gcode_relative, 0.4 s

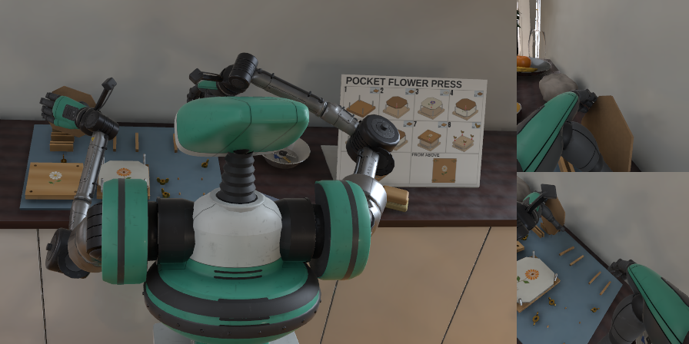R 563 15 211, -2 14 -99, 96 27 1, 96, tips 15 -27 114, 21 121 114, 4 121 116, -12 122 112, -29 118 91. L 751 330 116, 83 -8 -56, -24 -95 -22, 96, tips 14 21 118, 21 -116 118, 4 -116 119, -13 -112 118, -28 -109 99. Base. Camera -918 218 1184, 78 -19 -60, -15 -98 12

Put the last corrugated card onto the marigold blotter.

T2 G91 G1 X-32.6 Y-22.4 Z-1.4 A8.8 B10.0 C-8.6 S96.0
T2 M100 (thumb) 0.7 1.0 -0.4
T2 M100 (index) -0.7 1.1 0.8
